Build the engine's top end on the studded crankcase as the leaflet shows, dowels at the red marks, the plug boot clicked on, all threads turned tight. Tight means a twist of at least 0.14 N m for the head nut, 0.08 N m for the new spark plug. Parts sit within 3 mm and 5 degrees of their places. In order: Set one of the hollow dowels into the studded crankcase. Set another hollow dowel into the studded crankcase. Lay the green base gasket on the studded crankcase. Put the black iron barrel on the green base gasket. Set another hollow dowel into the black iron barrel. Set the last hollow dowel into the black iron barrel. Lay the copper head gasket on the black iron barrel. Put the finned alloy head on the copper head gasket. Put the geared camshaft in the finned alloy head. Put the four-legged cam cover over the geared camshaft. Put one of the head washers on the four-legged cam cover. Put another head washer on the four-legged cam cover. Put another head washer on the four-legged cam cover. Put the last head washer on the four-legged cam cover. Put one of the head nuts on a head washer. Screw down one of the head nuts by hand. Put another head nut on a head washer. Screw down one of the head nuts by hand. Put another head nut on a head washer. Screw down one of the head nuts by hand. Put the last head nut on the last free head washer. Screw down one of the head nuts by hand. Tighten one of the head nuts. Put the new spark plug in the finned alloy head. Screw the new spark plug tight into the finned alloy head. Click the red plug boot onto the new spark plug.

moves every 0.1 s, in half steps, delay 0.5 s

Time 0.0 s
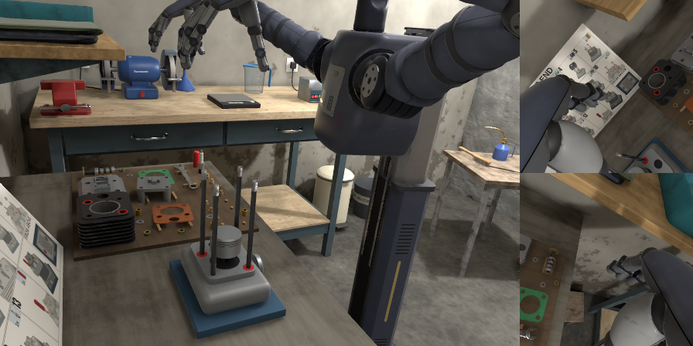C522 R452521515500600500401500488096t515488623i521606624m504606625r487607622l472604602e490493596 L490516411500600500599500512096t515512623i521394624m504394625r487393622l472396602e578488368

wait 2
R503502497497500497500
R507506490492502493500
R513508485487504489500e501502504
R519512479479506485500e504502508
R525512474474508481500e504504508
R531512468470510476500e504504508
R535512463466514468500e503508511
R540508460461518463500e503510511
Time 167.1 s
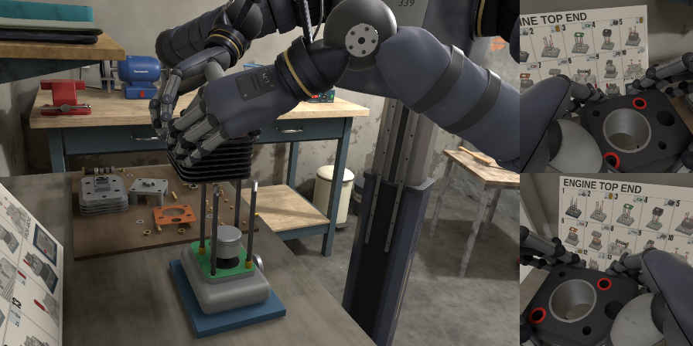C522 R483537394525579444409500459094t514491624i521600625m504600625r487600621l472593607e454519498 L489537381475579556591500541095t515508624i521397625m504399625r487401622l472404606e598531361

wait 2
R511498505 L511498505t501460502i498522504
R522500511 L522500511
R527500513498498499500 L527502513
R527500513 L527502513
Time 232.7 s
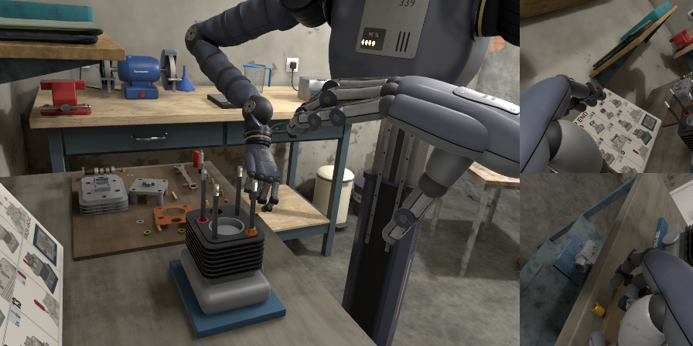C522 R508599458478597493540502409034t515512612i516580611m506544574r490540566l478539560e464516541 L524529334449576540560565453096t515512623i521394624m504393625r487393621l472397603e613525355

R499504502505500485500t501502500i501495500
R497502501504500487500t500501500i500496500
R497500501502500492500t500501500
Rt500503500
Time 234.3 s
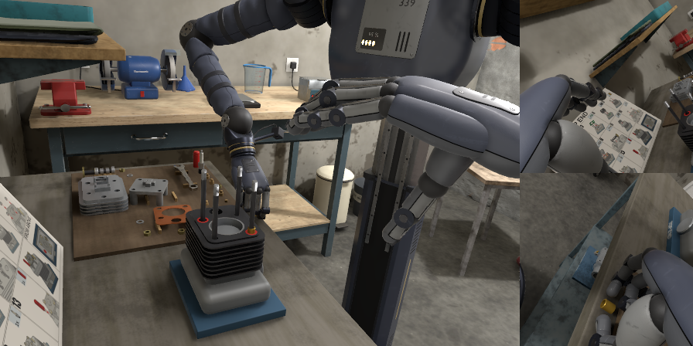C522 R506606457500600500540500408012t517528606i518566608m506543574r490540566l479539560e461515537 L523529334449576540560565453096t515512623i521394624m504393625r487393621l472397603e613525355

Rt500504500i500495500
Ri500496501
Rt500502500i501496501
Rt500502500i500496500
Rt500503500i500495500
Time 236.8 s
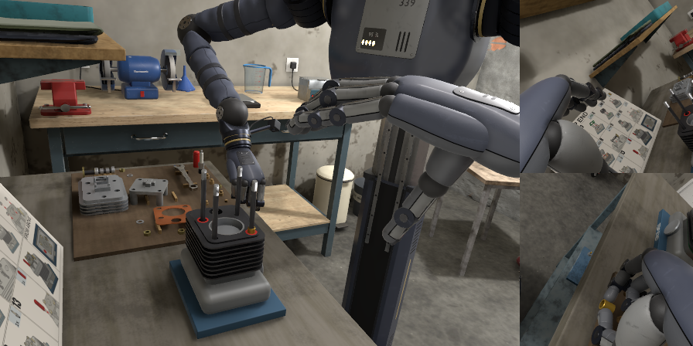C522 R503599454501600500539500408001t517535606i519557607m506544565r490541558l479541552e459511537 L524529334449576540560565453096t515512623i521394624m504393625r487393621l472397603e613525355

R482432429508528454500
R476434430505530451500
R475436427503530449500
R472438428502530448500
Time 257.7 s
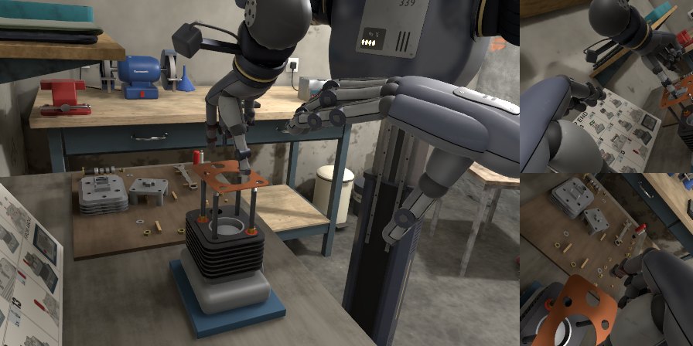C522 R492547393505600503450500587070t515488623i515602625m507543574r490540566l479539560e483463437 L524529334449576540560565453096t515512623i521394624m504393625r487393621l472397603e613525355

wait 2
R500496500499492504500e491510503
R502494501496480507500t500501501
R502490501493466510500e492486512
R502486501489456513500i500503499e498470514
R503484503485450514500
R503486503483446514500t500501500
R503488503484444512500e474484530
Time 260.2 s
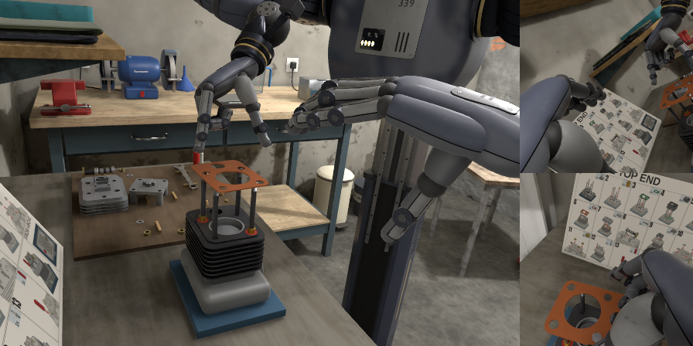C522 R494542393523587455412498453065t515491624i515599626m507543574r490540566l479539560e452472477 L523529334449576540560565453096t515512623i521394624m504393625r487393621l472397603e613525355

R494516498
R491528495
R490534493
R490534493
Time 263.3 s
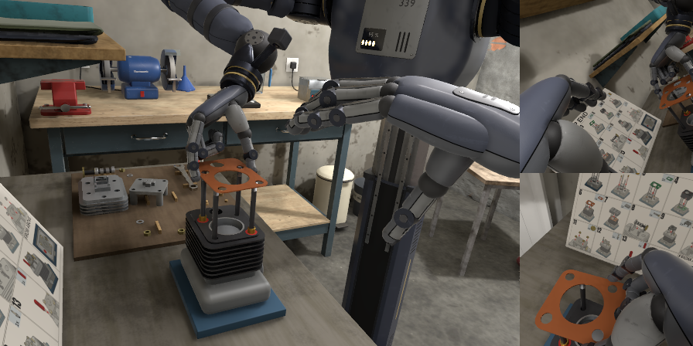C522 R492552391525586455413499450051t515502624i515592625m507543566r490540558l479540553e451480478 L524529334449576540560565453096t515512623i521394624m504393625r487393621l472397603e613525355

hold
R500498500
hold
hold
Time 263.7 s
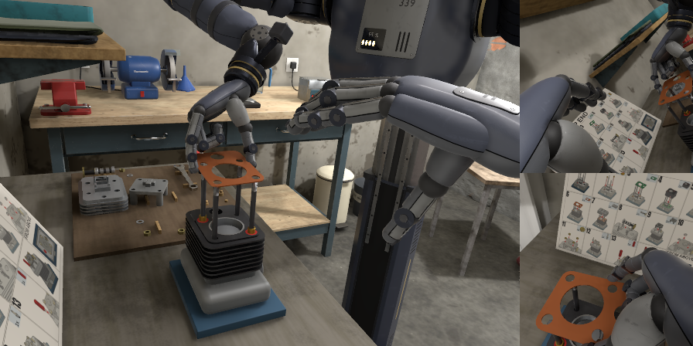C522 R491550394521586453409499458052t515502624i515592625m507544563r490541557l478541552e450480479 L524529334449576540560565453096t515512623i521394624m504393625r487393621l472397603e613525355

R502500501
hold
hold
hold
R501502503494500498500
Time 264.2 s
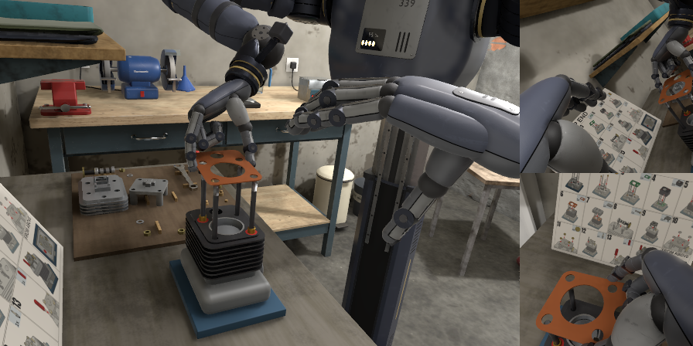C522 R491550394520586452408499460052t515502624i515592625m507545562r490542556l478542551e450481479 L524529334449576540560565453096t515512623i521394624m504393625r487393621l472397603e613525355

R501504503490500497500
R501508504489502495500
R501512504489502495500e495534517
R501518503e498540514
R500526500e500540508
R498538499e502546507
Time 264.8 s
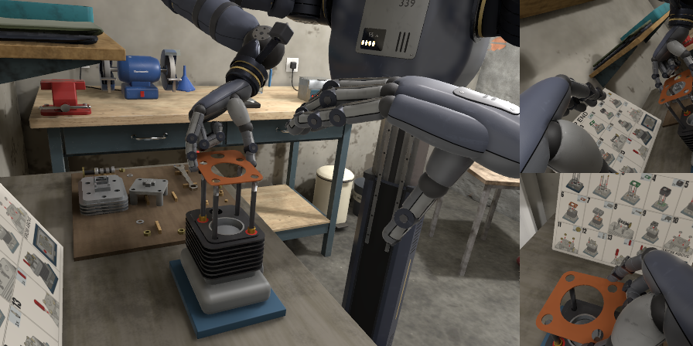C522 R491550394520585451408499460052t515502624i515592625m507545562r490542556l478542551e450482479 L524529333449576540560565453096t515512623i521394624m504393625r487393621l472397603e613525355

R500552500e505556506
R500556500
R500556500
R500546500
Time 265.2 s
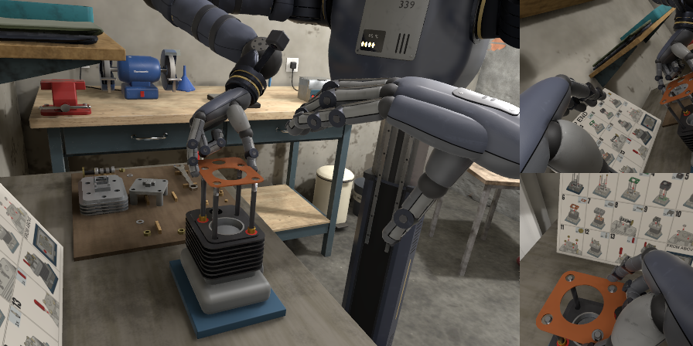C522 R492553395522581446408499461052t515502624i515592625m507545562r490542556l478542551e449489483 L524529334449576540560565453096t515512623i521394624m504393625r487393621l472397603e613526355

R501534503
R499518502e502518507
hold
hold
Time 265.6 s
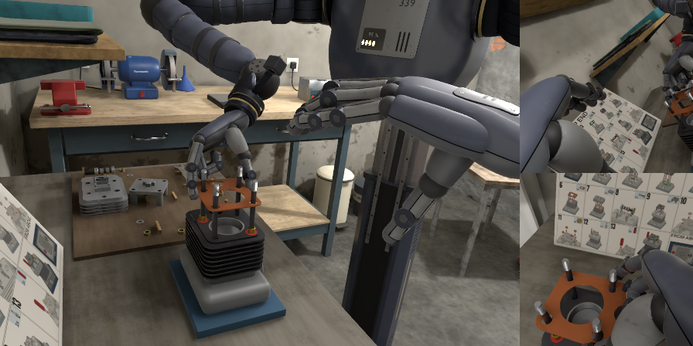C522 R491562395522581446408499461052t515502624i515592625m507545562r490542556l478542551e450499484 L524529334449576540560565453096t515512623i521394624m504393625r487393621l472397603e613525355

hold
R500500500499500502500
R502500501499498502500
R502500501501498503500
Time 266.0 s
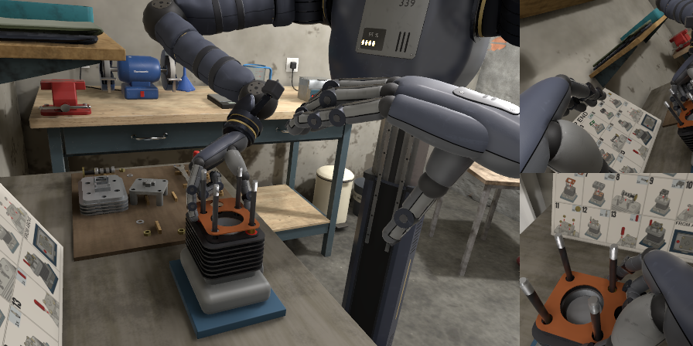C522 R491571395522581445408499461052t515502624i515592625m507545562r490542556l478542551e451505484 L524529334449576540560565453096t515512623i521394624m504393625r487393621l472397603e613525355

R500500500
R501502498
R501504498
R500504500t500520500r500501500
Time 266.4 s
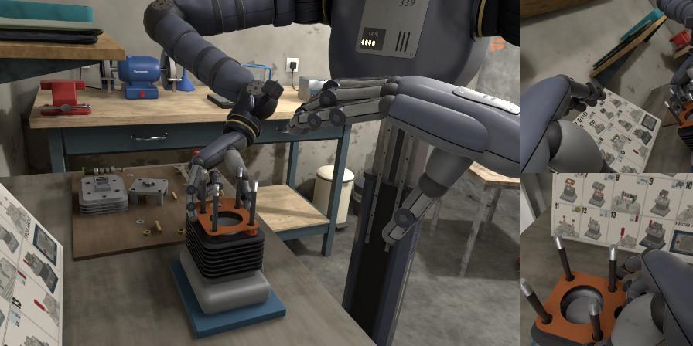C522 R491571395522581445408499461052t515502624i515592625m507545562r490542556l478542551e451505484 L524529334449576540560565453096t515512623i521394624m504393625r487393621l472397603e613525355

R501504503
hold
R499504502
R497504501
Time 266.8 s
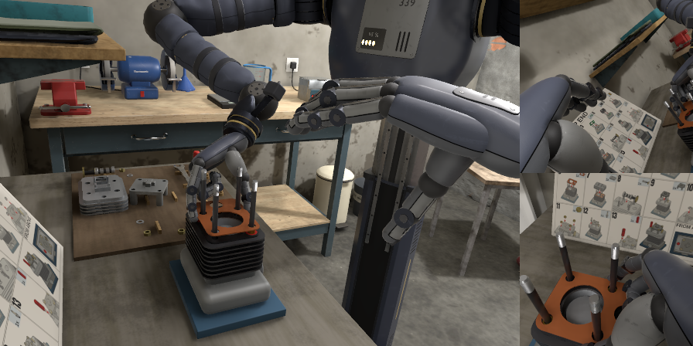C522 R491571395521581446409497460052t515502624i515592625m507545562r490542556l478542551e451505483 L524529334449576540560565453096t515512623i521394624m504393625r487393621l472397603e613525355

R498504499
hold
R501506498
hold
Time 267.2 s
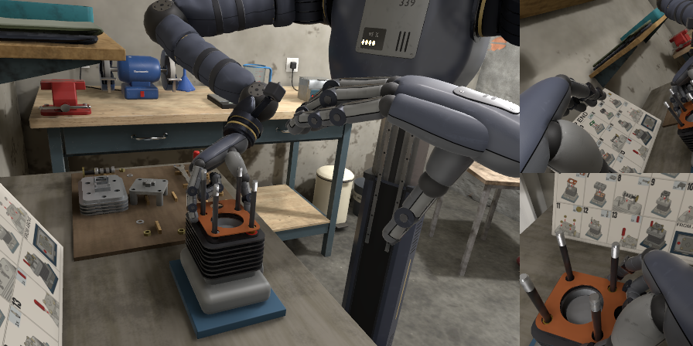C522 R491572395522581446409497460052t515502624i515592625m507545562r490543556l478542551e451505484 L524529334449576540560565453096t515512623i521394624m504393625r487393621l472397603e613525355

R500508500
hold
hold
R500510500
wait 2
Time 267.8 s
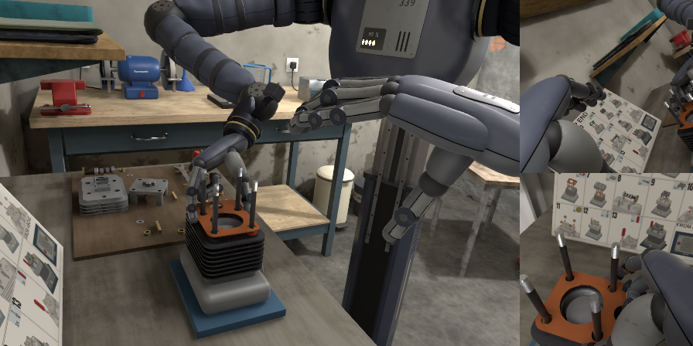C522 R491572395521581446408497460052t515501624i515592625m507545562r490543556l478542551e451506484 L524529334449576540560565453096t515512623i521394624m504393625r487393621l472397603e613525355

R499508502
Rt498520500i501479500
R499508502
hold
hold
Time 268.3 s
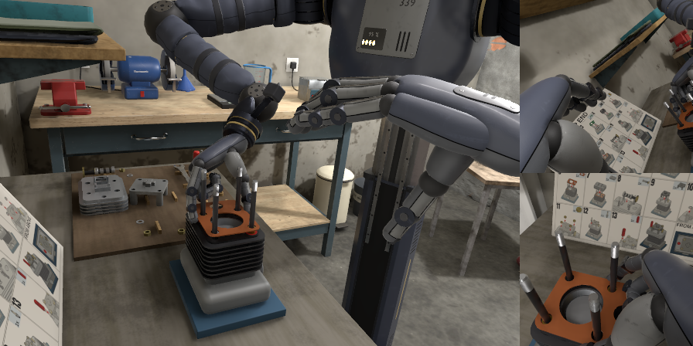C522 R491572395521581445409497460052t516501624i516592625m507545562r490543556l478542551e451506484 L524529334449576540560565453096t515512623i521394624m504393625r487393621l472397603e613525355

hold
hold
Rt498515500i500484500
Rt499505500i500495500
Rt500499500i500501500
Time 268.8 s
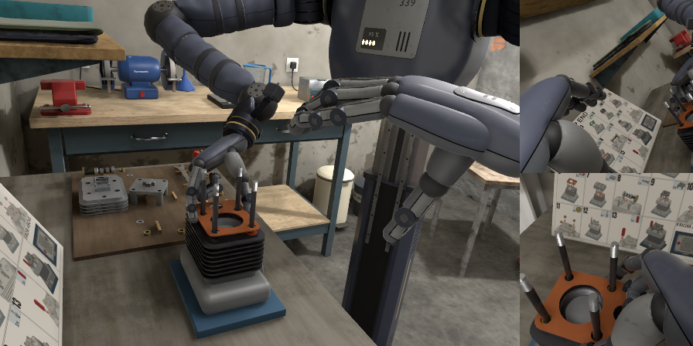C522 R491572395522581446409497460052t516501624i516592626m507545562r490543556l478542551e451506484 L524529334449576540560565453096t515512623i521394624m504393625r487393621l472397603e613525355

Rt499498500i500502500
R502506501t498497500i500503500
Rt498495500i500503500
Rt497491500i499507500m500499505r500499502l500499501
Rt496490499m500498507r500498506l501498505
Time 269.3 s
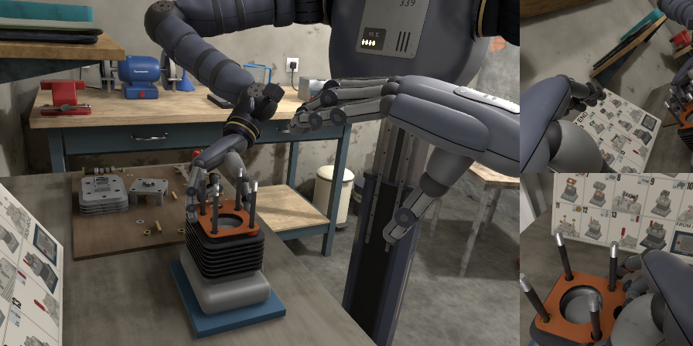C522 R491572395522581446408497460053t517501624i516593625m507545562r490543556l478542551e451506484 L524529334449576540560565453096t515512623i521394624m504393625r487393621l472397603e613525355

Rt495491498i499502500m500499508r500499504l500499504
Rm500500506l500499503
Rt500502500i500499500m500500505r500499505l500499504
Rt501503501r500500502l500500502
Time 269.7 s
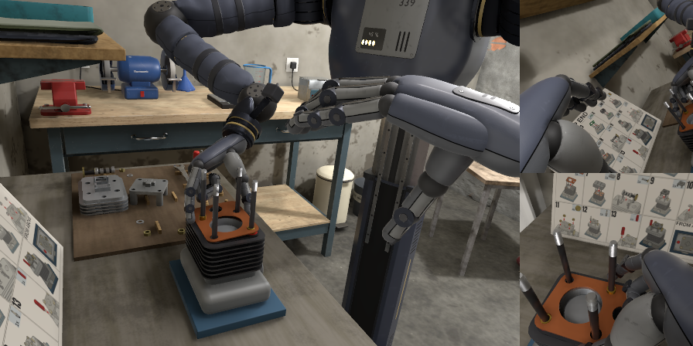C522 R491572395522581446408498460056t518500625i516596625m507545562r490543556l478542551e451506484 L524529334449576540560565453096t515512623i521394624m504393625r487393621l472397603e613525355

Ri500499500r500500502l501500502
Rr500500502l501500502
Rt501502501i500498501r500500502l501500501
R500498500r500500502l500500501
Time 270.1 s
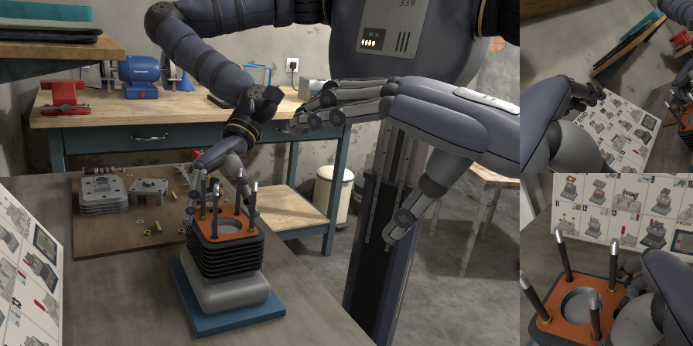C522 R491573395522581446408498460068t514489623i515602625m507544571r490541561l478540556e451506484 L524529334449576540560565453096t515512623i521394624m504393625r487393621l472397603e613525355

R498490506r500499501
R497480510
R494472513t500501500
R493466515i500501500e490474518
R493470515t500499500e491474516
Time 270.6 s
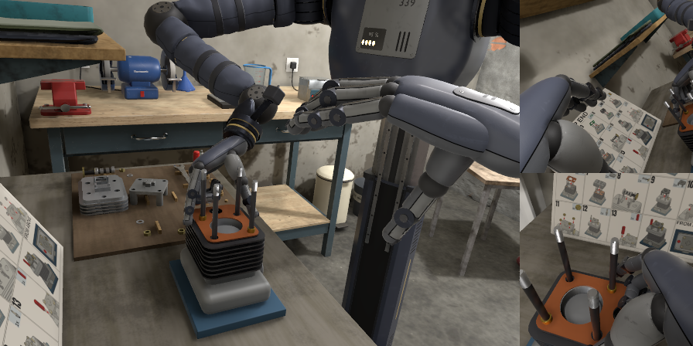C522 R491573395521581446409497460066t515492624i515602625m507543574r490541565l479539559e451506484 L524529334449576540560565453096t515512623i521394624m504393625r487393621l472397603e613525355

R497478510
R498490506
hold
hold
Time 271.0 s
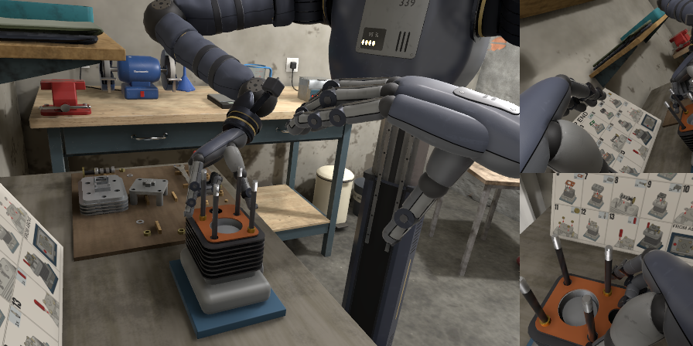C522 R491569397522581446408497460063t515493625i515600626m507543574r490540566l478539560e450504486 L524529334449576540560565453096t515512623i521394624m504393625r487393621l472397603e613525355

hold
R500486500
R500472500
R500458500
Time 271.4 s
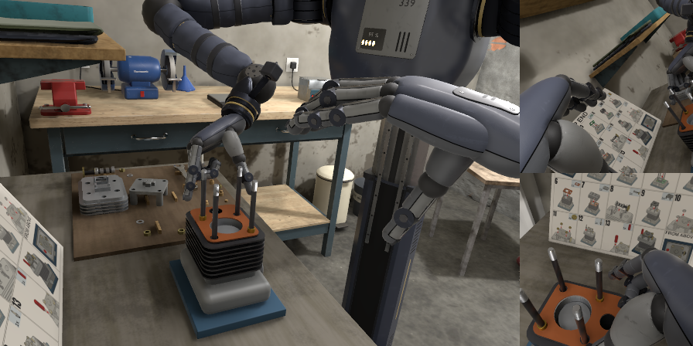C522 R490564399521581446408497460064t515492624i515600626m507543574r490540566l479539560e449501489 L524529334449576540560565453096t515512623i521394624m504393625r487393621l472397603e613525355

R502450501e495468503
R500448500e495464503
R500450500e496470505
R500460500e496476507
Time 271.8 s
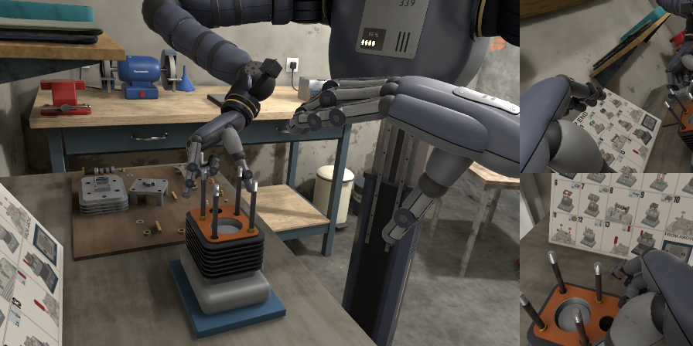C522 R489562399521581446408497460064t515493624i515600626m507543574r490540566l479539560e449500489 L523529334449576540560565453096t515512623i521394624m504393625r487393621l472397603e613525355

R500474500
R500488500
hold
hold
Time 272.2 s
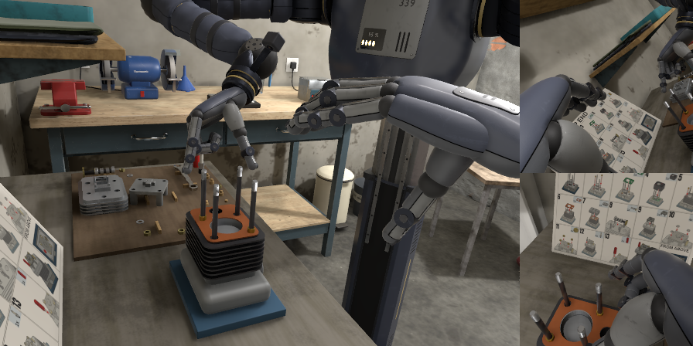C522 R490552399521581446408497460064t515493624i515600626m507543574r490540566l479539560e448494490 L524529334449576540560565453096t515512623i521394624m504393625r487393621l472397603e613525355

hold
Ri501502500m499500505r500500501
Rt500498499i503504499m499504521r500498511l501498505
Rt500496499i504505499m498525542r498512540l501500525
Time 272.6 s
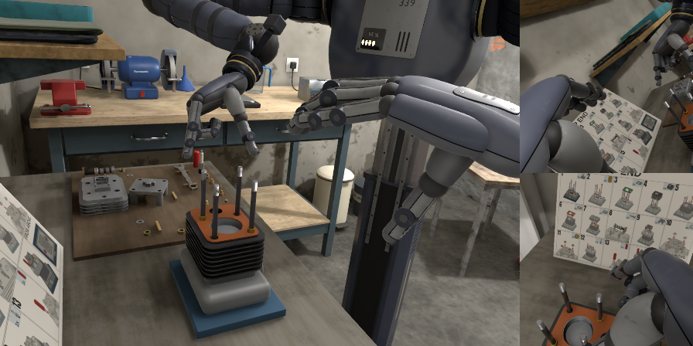C522 R490547399521581446408497460064t515493624i515600626m507543574r490540566l479539560e448490491 L524529334449576540560565453096t515512623i521394624m504393625r487393621l472397603e613525355

Rt500496499i504504499m498548543r497546553l497524545
Rt500497499m499556527r497564540l492559538
Ri502501500m500539509r499553514l492562516
Rl496538498
Rm500506500r500510498l500513495
Rl501504498
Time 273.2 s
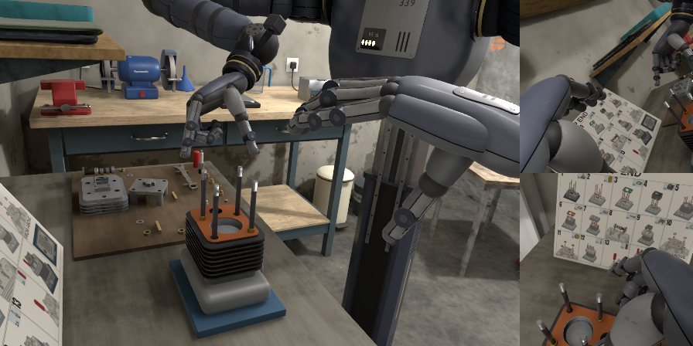C522 R490547399521581446408497460070t515491624i518603625m505548598r490538583l480536568e448490491 L524529334449576540560565453096t515512623i521394624m504393625r487393621l472397603e613525355

Rl500503498
R497500501l500502499
R487504508502500501500l500502499
R471510518504500501500l501500500
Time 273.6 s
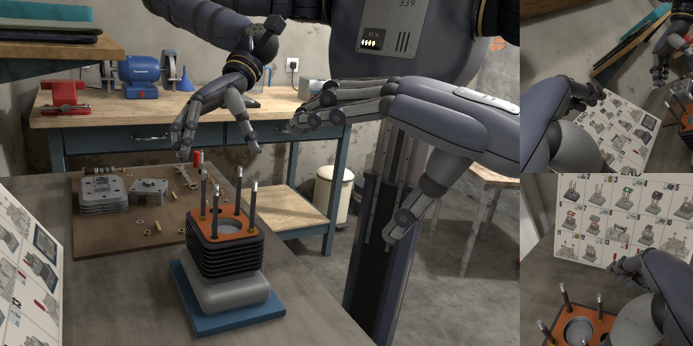C522 R490547399521581446408497460096t515488623i521605624m504604626r487603622l471599605e448490491 L524529334449576540560565453096t515512623i521394624m504393625r487393621l472397603e613525355

R451518531506500502500l500501500
R435526540508500502500e497492568
R426530548509500505500e500488575
R423530551509500505500e505494579
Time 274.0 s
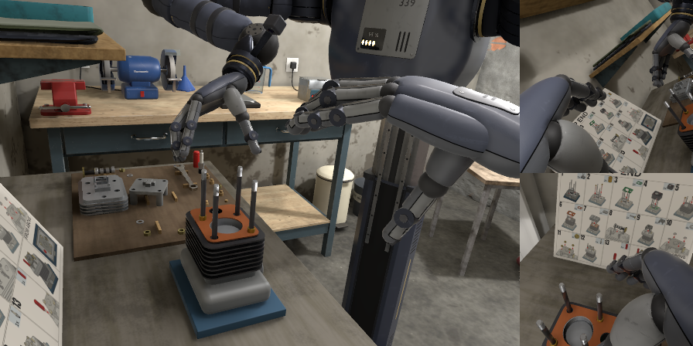C522 R490547399521581446408497460096t515488623i521606624m504606626r487607621l472603603e448490491 L524529334449576540560565453096t515512623i521394624m504393625r487393621l472397603e613525355

R424530556511500504500e508496580
R427530559511500504500e512496575
R428530561511500505500e513492571
R430528564509500505500
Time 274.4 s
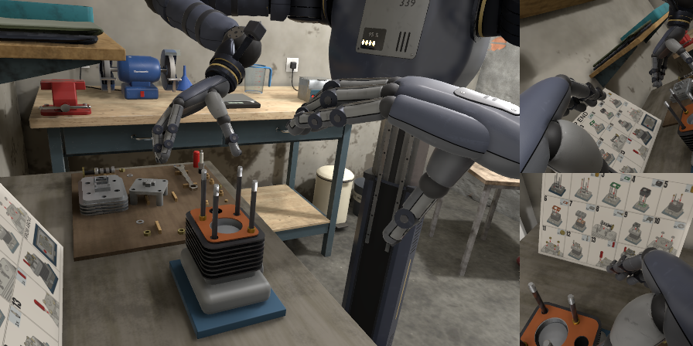C522 R480551405520584450409498460096t515488623i521606624m504606626r487607621l472604602e447490502 L524529334449576540560565453096t515512623i521394624m504393625r487393621l472397603e613525355

R431526566510500503500
R431528566511500504500
R431528566511500505500
R433530567510502503500
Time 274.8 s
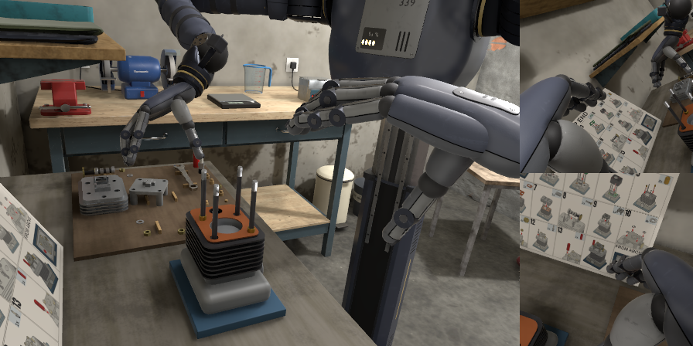C522 R463558417518588456409498459096t515488623i521606624m504606626r487607621l472603603e449488519 L524529334449576540560565453096t515512623i521394624m504393625r487393621l472397603e613525355

R435532566511502504500
R436534564513500506500
R439538563515500507500
R445542560517500505500
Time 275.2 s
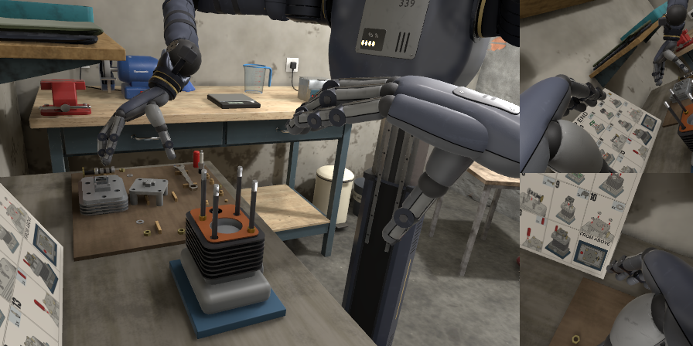C522 R448564432515592463409499459096t515488623i521606624m504606626r487607621l472603603e453488533 L524529334449576540560565453096t515512623i521394624m504393625r487393621l472397603e613525355

R457544550515500505500
R468544536511502505500
R481542519
R494534506504500501500
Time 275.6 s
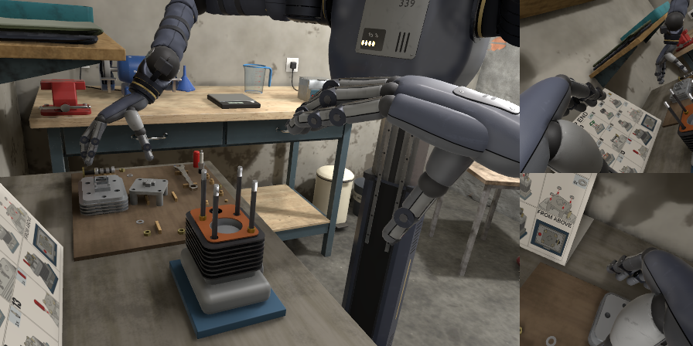C522 R433571447512595471409499459096t515488623i521606624m504606626r487607621l472603603e458489542 L524529334449576540560565453096t515512623i521394624m504393625r487393621l472397603e613525355

R500518500502500501500
hold
hold
hold
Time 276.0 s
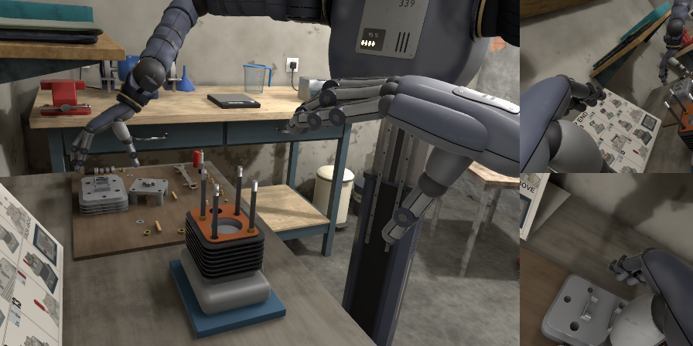C522 R423581458508598481409500459096t515488623i521606624m504606626r487607621l472604603e458490543 L523529334449576540560565453096t515512623i521394624m504393625r487393621l472397603e613525355

hold
R493514502
R487528502
R485534502
